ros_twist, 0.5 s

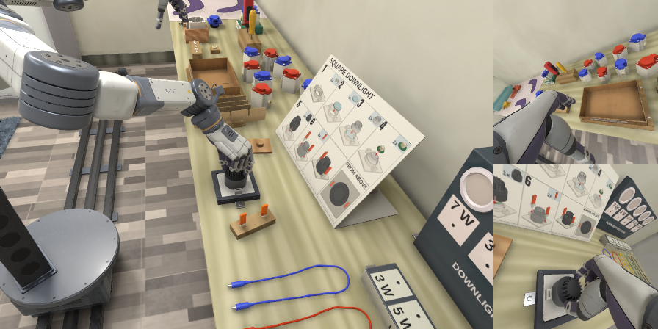R 389 -612 870, -1 -1 -100, 37 -93 0, 29, tips 14 17 124, 14 75 125, 7 45 63, -10 43 57, -22 42 51. L 621 -67 1056, 0 0 -100, -100 0 0, 96, tips 15 12 123, 21 -106 124, 4 -106 125, -13 -107 122, -28 -104 102. Base. Camera -83 -1058 1468, 56 49 -67, 68 -73 4

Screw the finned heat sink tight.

right_twist: {linear: {x: 0.000, y: 0.002, z: -0.002}, angular: {x: 0.01, y: 0.00, z: 1.37}}
right_gripper: {position: 0.028}
right_thumb: {thumb_x: 0.000, thumb_y: 0.000, thumb_z: 0.000}
right_index: {index_x: 0.000, index_y: 0.000, index_z: 0.000}
right_middle: {middle_x: 0.000, middle_y: -0.003, middle_z: 0.013}
right_ring: {ring_x: 0.000, ring_y: 0.001, ring_z: 0.008}
right_little: {little_x: 0.000, little_y: -0.001, little_z: 0.007}
left_twist: {linear: {x: 0.000, y: 0.000, z: 0.000}, angular: {x: 0.00, y: 0.00, z: 0.00}}
left_gripper: {position: 0.096}
left_thumb: {thumb_x: 0.000, thumb_y: 0.000, thumb_z: 0.000}
left_index: {index_x: 0.000, index_y: 0.000, index_z: 0.000}
left_middle: {middle_x: 0.000, middle_y: 0.000, middle_z: 0.000}
left_ring: {ring_x: 0.000, ring_y: 0.000, ring_z: 0.000}
left_little: {little_x: 0.000, little_y: 0.000, little_z: 0.000}
cmd_vel: {linear: {x: 0.000, y: 0.000}, angular: {z: 0.000}}
